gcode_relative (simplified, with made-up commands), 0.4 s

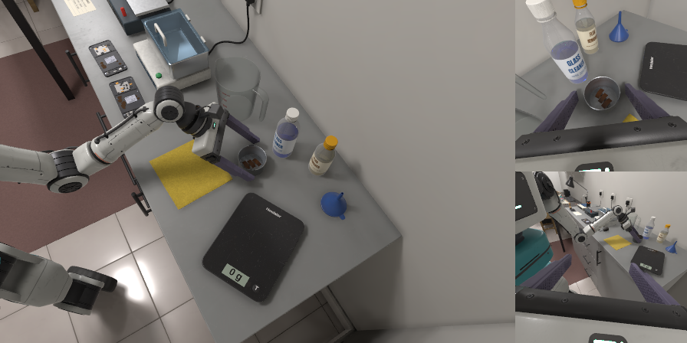R 392 -31 1106, -22 88 -41, 98 20 -10, 128. L 541 546 884, 72 9 -68, 12 -99 0, 104. Camera 600 127 1636, -4 46 -89, 97 25 8

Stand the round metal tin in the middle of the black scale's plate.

T2 G91 G1 X4.1 Y0.1 Z-6.2 A0.0 B-0.1 C0.3 S104.0
